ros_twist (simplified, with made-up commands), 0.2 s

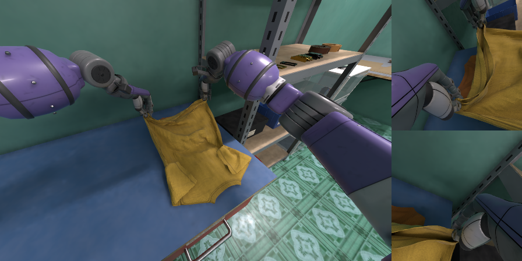R 723 -196 903, 0 0 -100, 100 -4 0, 0, tips 16 51 120, 23 56 126, 3 49 123, -12 48 122. L 657 63 901, 0 0 -100, -81 58 0, 0, tips 14 -49 121, 22 -59 126, 3 -57 124, -12 -52 122. Base. Head -14 41. Camera 200 -21 1192, 73 -19 -66, -25 -97 0

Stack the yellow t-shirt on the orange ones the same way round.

right_twist: {linear: {x: 0.064, y: 0.014, z: -0.060}, angular: {x: 0.00, y: 0.02, z: -0.03}}
right_gripper: {position: 0.000}
right_thumb: {thumb_x: 0.000, thumb_y: 0.000, thumb_z: 0.000}
right_index: {index_x: 0.000, index_y: 0.000, index_z: 0.000}
right_middle: {middle_x: 0.000, middle_y: 0.000, middle_z: 0.000}
right_ring: {ring_x: 0.000, ring_y: 0.000, ring_z: 0.000}
left_twist: {linear: {x: 0.056, y: 0.016, z: -0.061}, angular: {x: 0.00, y: 0.00, z: 0.03}}
left_gripper: {position: 0.000}
left_thumb: {thumb_x: 0.000, thumb_y: 0.000, thumb_z: 0.000}
left_index: {index_x: 0.000, index_y: 0.000, index_z: 0.000}
left_middle: {middle_x: 0.000, middle_y: 0.000, middle_z: 0.000}
left_ring: {ring_x: 0.000, ring_y: 0.000, ring_z: 0.000}
cmd_vel: {linear: {x: 0.000, y: 0.000}, angular: {z: 0.00}}
head: {pan: 0.00, tilt: 0.00}
